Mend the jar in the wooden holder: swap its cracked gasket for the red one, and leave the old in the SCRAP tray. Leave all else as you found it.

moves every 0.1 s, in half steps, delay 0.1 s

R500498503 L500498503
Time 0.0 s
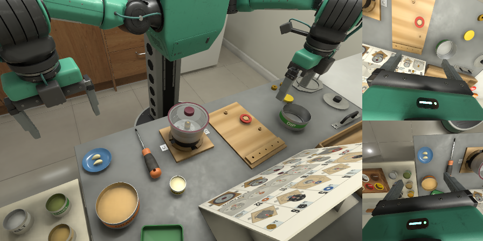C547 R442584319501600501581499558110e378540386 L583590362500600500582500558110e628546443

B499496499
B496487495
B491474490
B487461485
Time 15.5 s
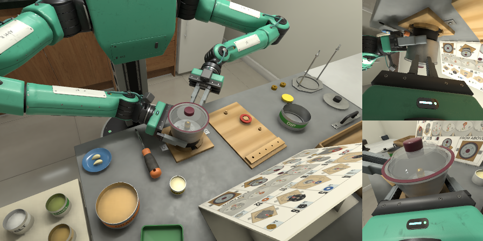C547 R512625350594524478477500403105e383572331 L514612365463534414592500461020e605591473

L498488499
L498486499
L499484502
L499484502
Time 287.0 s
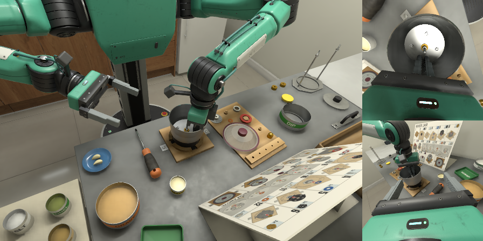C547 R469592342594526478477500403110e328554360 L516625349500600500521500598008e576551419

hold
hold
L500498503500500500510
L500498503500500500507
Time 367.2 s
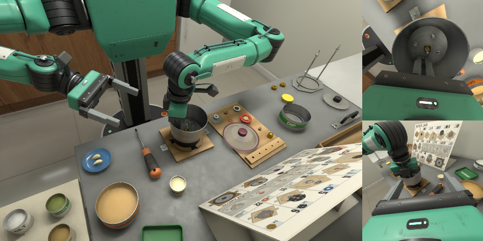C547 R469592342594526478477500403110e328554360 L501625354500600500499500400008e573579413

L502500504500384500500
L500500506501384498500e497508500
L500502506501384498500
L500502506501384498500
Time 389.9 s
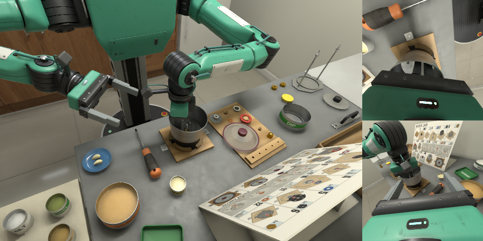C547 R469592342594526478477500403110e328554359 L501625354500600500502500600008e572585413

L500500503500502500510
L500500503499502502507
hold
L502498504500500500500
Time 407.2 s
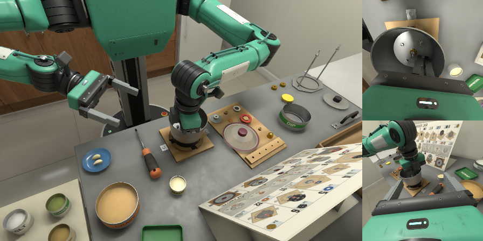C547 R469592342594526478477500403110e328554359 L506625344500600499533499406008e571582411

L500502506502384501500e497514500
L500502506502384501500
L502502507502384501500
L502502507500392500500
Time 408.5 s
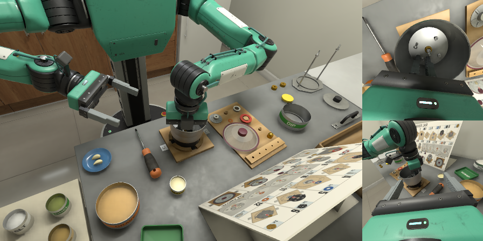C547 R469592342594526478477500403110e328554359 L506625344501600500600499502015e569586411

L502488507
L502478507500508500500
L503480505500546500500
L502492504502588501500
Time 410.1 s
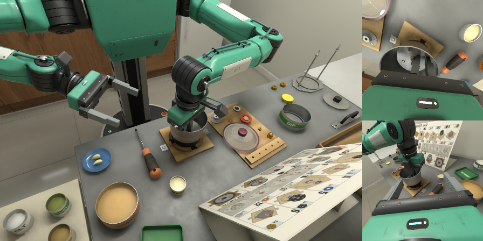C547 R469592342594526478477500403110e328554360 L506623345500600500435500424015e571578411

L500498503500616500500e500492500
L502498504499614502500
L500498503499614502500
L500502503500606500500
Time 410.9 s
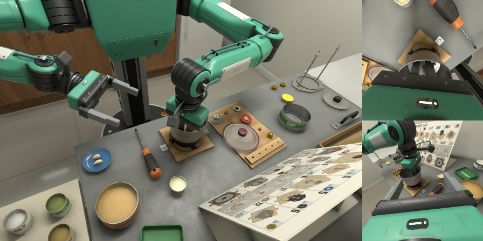C547 R469592342594526478477500403110e328554359 L506625344500600500418500557015e571578411

L500500503500500500485
hold
hold
hold
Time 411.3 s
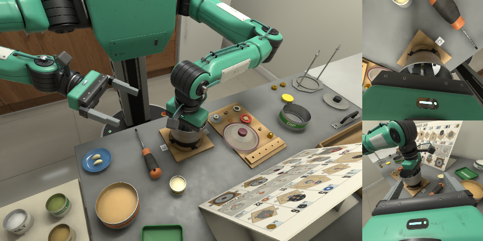C547 R469592342594526478477500403110e328554359 L506625344500600500418500557008e571578411

L502500501500492500500e500496500
L502500501500452500500e498498499
L502500501500410500500
L500500503500390500500
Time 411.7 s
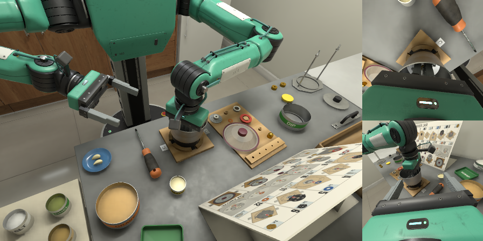C547 R469592342594526478477500403110e328554359 L506625344500600500415500552008e571578411

L500500503500386500500
L502500501500386500500e497506497
L503500503500384500500
L503500503498382499500
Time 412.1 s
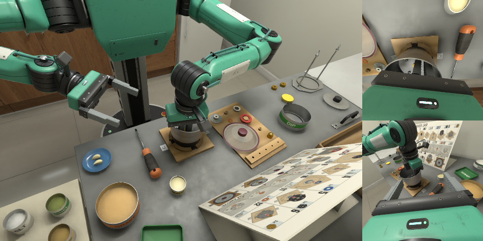C547 R469592342594526478477500403110e328554359 L506625344500600501406500467008e571580411

L502500504500384500500
L500500503500384500500
L502500504500386500500e497510500
L502502504501386498500
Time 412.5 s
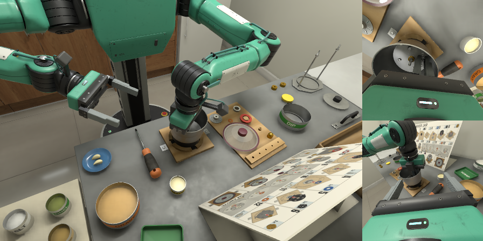C547 R469592342594526478477500403110e328554359 L506625344500600500463500407008e571582411

L502502504501386498500
L502502504502384501500
L502502504502384501500e497512500
L502502504500384500500
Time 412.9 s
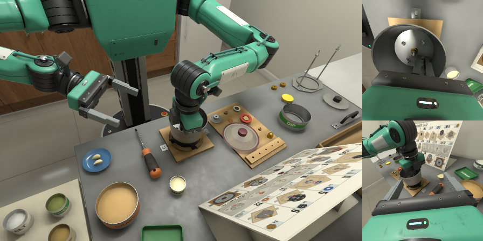C547 R469592342594526478477500403110e328554359 L506625344500600499544500410008e570585411

L500502506501386498500
L500502506500386500500
L500502506502392501500
L500502506502432501500
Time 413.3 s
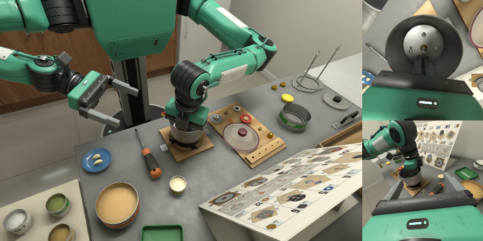C547 R469592341594526478477500403110e328554359 L506625344500600499596500472008e569587411

L500502506502474501500
hold
hold
L500502506500502500510
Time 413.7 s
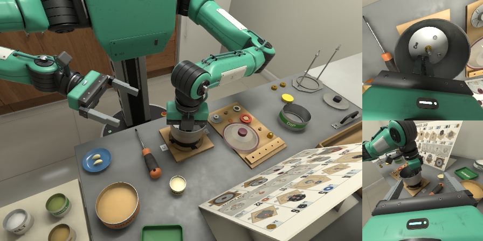C547 R469592342594526478477500403110e328554359 L506625344500600499600500503008e569589411

L500502506500502500507
hold
hold
L502498504e501492498
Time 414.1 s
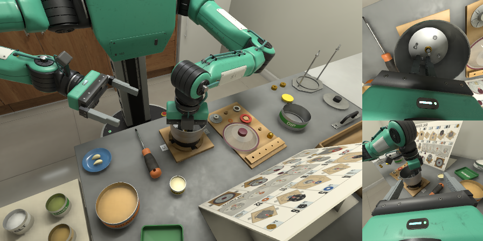C547 R469592342594526478477500403110e328554359 L506625344500600499600500503015e569589411

L500488506e507470498
L502478507500508500500e508460499
L502480507500546500500e507468501
L502490504500588500500e504482501
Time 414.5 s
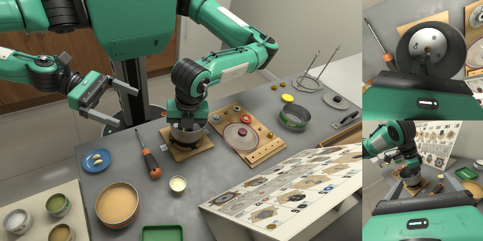C547 R469592342594526478477500403110e328554359 L506624345500600500600500501015e570584411

L500498503500610500500e501488498
L500498500500614500500
L500498503500614500500
L500498503500614500500
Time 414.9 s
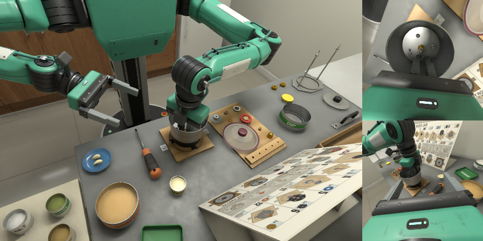C547 R469592342594526478477500403110e328554359 L506623345500600500575500434015e571581411

L500498503500616500500
L500498503500616500500e498486496
L500498503500614500500
L502498501500614500500
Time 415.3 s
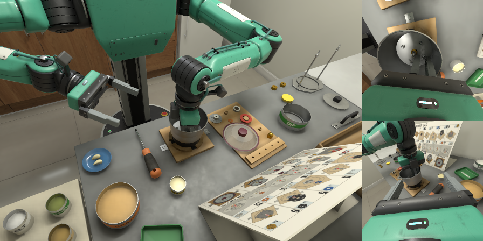C547 R469592342594526478477500403110e328554359 L506623345500600500501500400015e571579411

L500498503500614500500
L500498503500616500500
L500498503500614500500e502492501
L500498503500614500500
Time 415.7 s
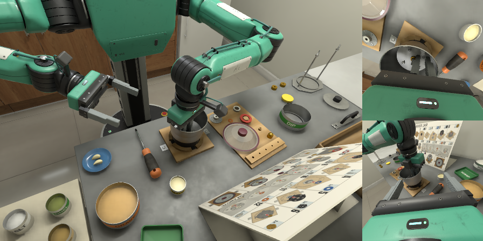C547 R469592342594526478477500403110e328554359 L506623345500600500427500432015e571578411

L502498504500614500500
L502498504502614501500
L502498501502614501500e502494501
L502500501499606502500
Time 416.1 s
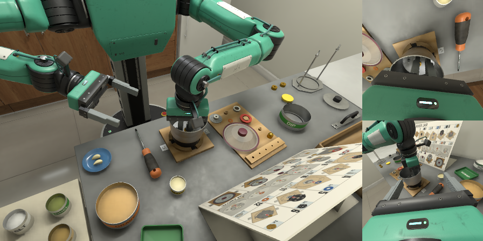C547 R469592342594526478477500403110e328554359 L506623345501600500400501498015e571576411

L500510500499568502500
L498520499500526500500
hold
L500504500
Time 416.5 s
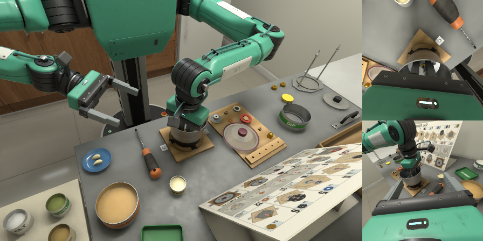C547 R469592342594526478477500403110e328554359 L506625344500600500418500557015e571577411

hold
L500500503500500500485
hold
hold
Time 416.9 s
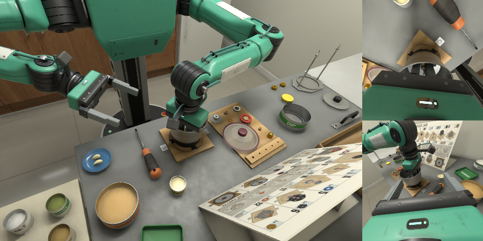C547 R469592342594526478477500403110e328554359 L506626344500600500418500557008e571577411

hold
L502500504500474500500
L502500504500430500500e500502500
L500500503500398500500
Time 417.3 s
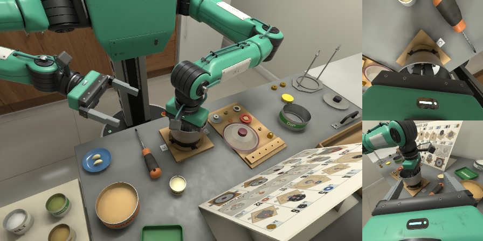C547 R469592342594526478477500403110e328554359 L506626344500600500414500551008e571577411

L500500503500386500500
L500500503500384500500
L502500504500384500500e497504497
L502500504498384499500
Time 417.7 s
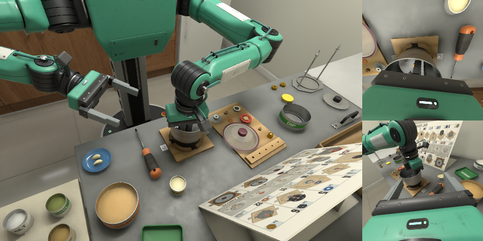C547 R469592342594526478477500403110e328554359 L506625344500600500406500466008e571579411

L502500504500386500500
L502500504500384500500
L502500504501384498500
L502500504501384498500e496510499
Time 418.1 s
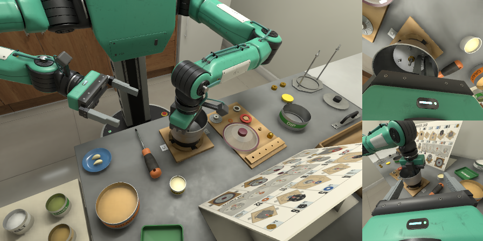C547 R469592342594526478477500403110e328554359 L506625344500600500462500407008e571580411

L502500504500384500500
L502500504500384500500
L502500504500384500500e495508496
L502500504500384500500
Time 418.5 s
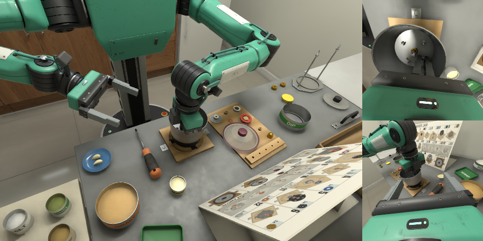C547 R469592342594526478477500403110e328554359 L506625344500600499544500410008e570582411

L502500504502386501500
L500500506502386501500
L500500506500384500500
L500500506500410500500e497510500
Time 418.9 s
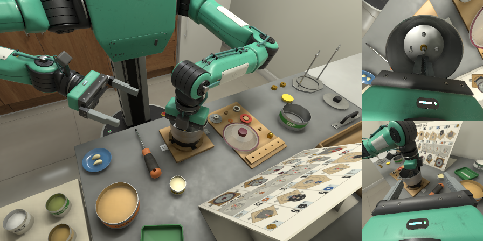C547 R469592342594526478477500403110e328554359 L506625344500600500596500472008e570585411

L500500506500454500500
hold
hold
L500500506502500501510
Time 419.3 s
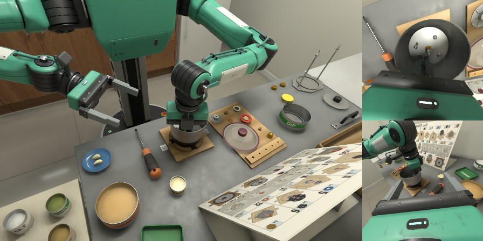C547 R469592342594526478477500403110e328554359 L506625344500600499600500503008e570586411

L500500506502500501507
hold
hold
hold
L502488504
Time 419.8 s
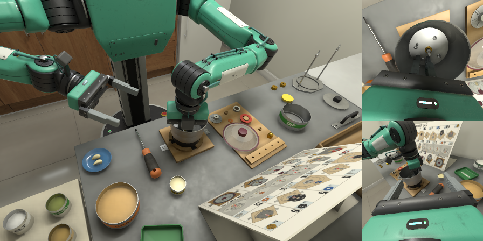C547 R469592342594526478477500403110e328554359 L506625344500600500600500503015e570586411

L502478507500508500500
L502480507500546500500
L502490504500588500500
L502498501500610500500e501486498
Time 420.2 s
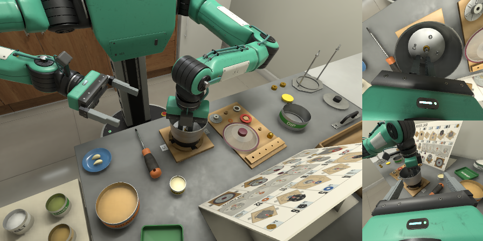C547 R469592342594526478477500403110e328554359 L506623345500600500599500489015e570584411

L500498500500614500500
L500498503500614500500
L500498503500614500500
L500498503499616502500e501484498
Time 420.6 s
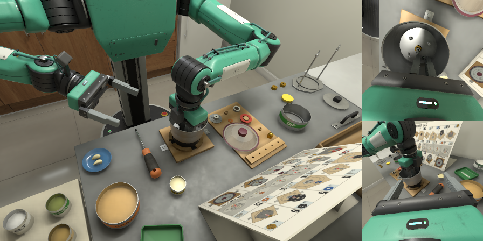C547 R469592342594526478477500403110e328554359 L506623345500600501552500414015e570582411

L500498503499616502500
L502498504500614500500
L500498503500614500500
L500498503500614500500
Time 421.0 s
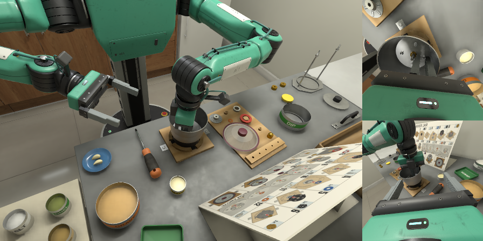C547 R469592342594526478477500403110e328554359 L506623345500600501471501404015e571579411

L500498503499614502500
L500498503499614502500e500486497
L502498501500614500500
L502498501500616500500
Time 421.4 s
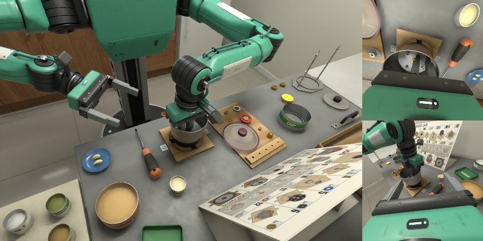C547 R469592342594526478477500403110e328554359 L506623345500600500415500448015e571578411

L500498503500616500500
L500498503499614502500
L500500503499606502500e500494500
L502510501500568500500
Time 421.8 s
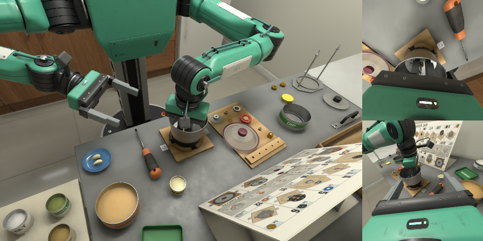C547 R469592342594526478477500403110e328554359 L506623345500600500404500529015e571577411

L501518498
L500516500500504500500
hold
hold
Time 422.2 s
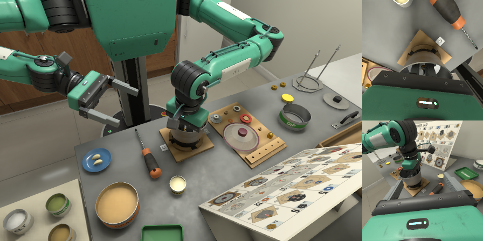C547 R469592342594526478477500403110e328554359 L506626344500600500418500557015e571577411

L500500503500500500485
hold
hold
hold
L500500503500492500500
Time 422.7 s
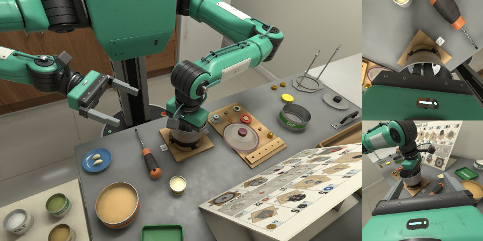C547 R469592342594526478477500403110e328554359 L506625344500600500418500557008e571577411

L500500503500454500500
L500500503500410500500
L500500503500388500500
L502500501500384500500e497504497
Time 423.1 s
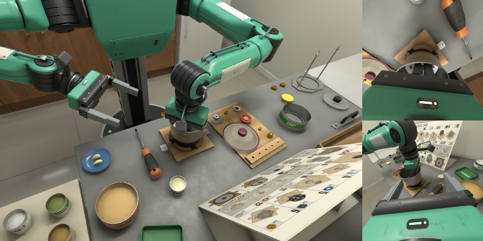C547 R469592342594526478477500403110e328554359 L506625344500600501404500528008e571578411

L502500501498386499500
L502500501498386499500
L502500501500384500500
L502500504500384500500
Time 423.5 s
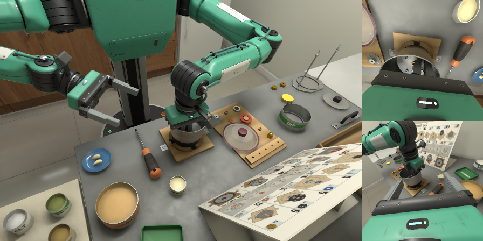C547 R469592342594526478477500403110e328554359 L506625344500600500410500457008e571579411

L502500504500384500500e499510502
L502500504500384500500
L502500504500384500500
L502500504500384500500
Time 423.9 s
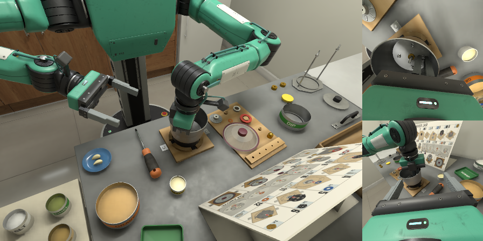C547 R469592342594526478477500403110e328554359 L506625344500600500483500402008e571582411

L502500504501386498500e495506496
L502500504501386498500
L502500504500384500500
L502500507500384500500
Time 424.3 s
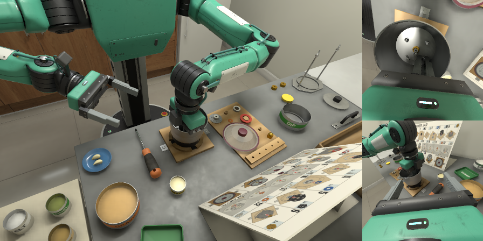C547 R469592342594526478477500403110e328554359 L506625344500600500553500415008e570584411

L502500507502384501500
L502500507502394501500
L500500506500432500500e497508500
L500500506500474500500
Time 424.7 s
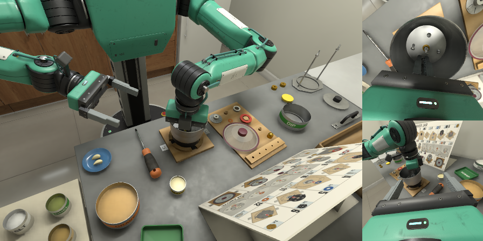C547 R469592341594526478477500403110e328554359 L506625344500600499600500491008e569587411

hold
hold
L502500507503500500510
L502500507502500501507
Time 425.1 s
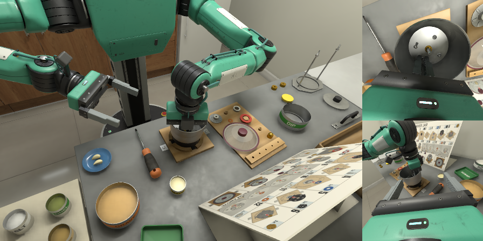C547 R469592342594526478477500403110e328554359 L506625344500600499600500503008e569587411

L500500506
hold
L500498503
L502488504e503486500
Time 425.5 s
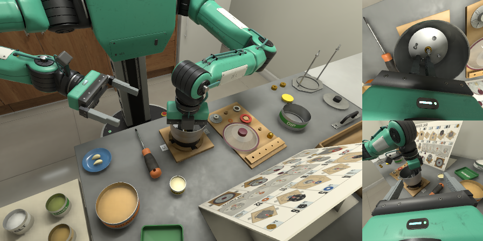C547 R469592342594526478477500403110e328554359 L506625344499600500600501503015e569587412

L500478506500508500500e505464497
L502480504500546500500e508460499
L500490503500588500500e503472497
L500498503500610500500
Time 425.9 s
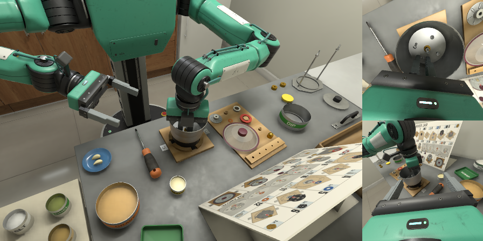C547 R469592342594526478477500403110e328554359 L506623345500600500599500490015e571582411

L500498503500614500500
L500498503500616500500
L500498503500616500500
L500498503500614500500e502490501
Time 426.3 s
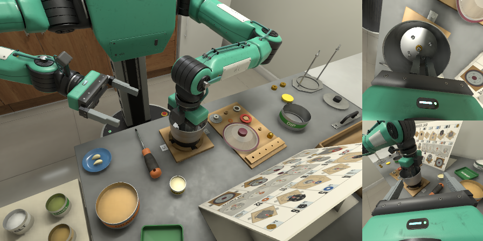C547 R469592342594526478477500403110e328554359 L506623345500600500560500420015e571580411

L502498501499614502500
L502498501499614502500
L500500503500614500500
L500498503500616500500e498486496
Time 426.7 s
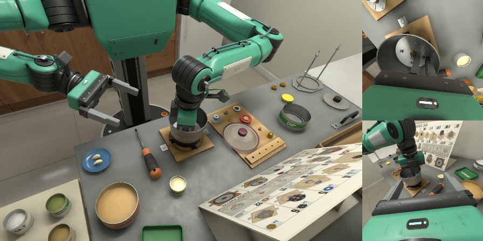C547 R469592342594526478477500403110e328554359 L506623345500600500481500402015e571578411

L500498503500614500500
L502496504500614500500
L502496504500614500500
L502498501499614502500
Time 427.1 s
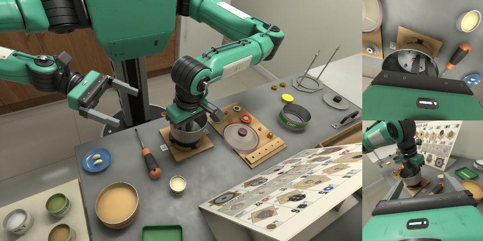C547 R469592342594526478477500403110e328554359 L506623345500600501420500440015e571576411

L502500501499614502500e502496501
L500500503500614500500
L500500503500608500500
L500508500500568500500
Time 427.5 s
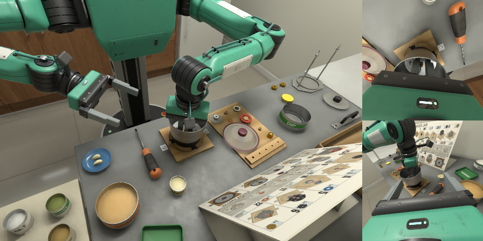C547 R469592342594526478477500403110e328554359 L506623345500600500404500529015e571575411

L500518497500526500500
L500514500
hold
L500498503
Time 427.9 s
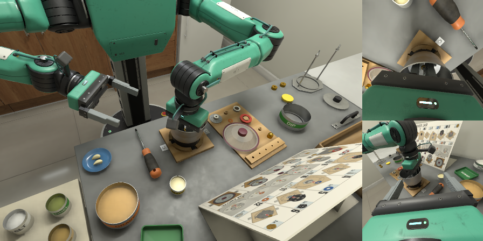C547 R469592342594526478477500403110e328554359 L506625344500600501418500557015e571577411

hold
L500498503499500502485
hold
L500498503500500500500
